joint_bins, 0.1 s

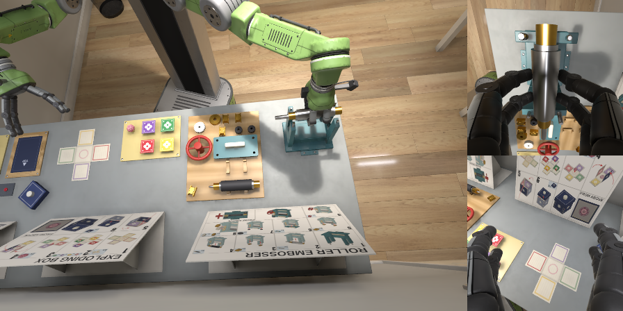R joints -2 -30 77 73 62 -95 77, 567 -45 265, 55 56 -62, 74 -67 5, 126, tips 18 -74 147, 18 74 147, -18 74 147, -18 -74 147. L joints 68 26 59 16 136 123 -89, 287 718 174, -2 3 -100, 93 36 0, 28, tips 18 22 146, 18 -22 146, -18 -22 146, -18 22 145. Torso joints 751. Base. Camera 711 693 918, -29 -21 -94, -31 94 -12

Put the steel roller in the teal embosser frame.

128 128 128 128 128 128 128 255 128 128 128 128 128 128 128 128 128 128 128 128 127 126 128 130 128 126 130 28 128 128 128 128 128 128 128 128 128 128 128 128 128 128 128 128
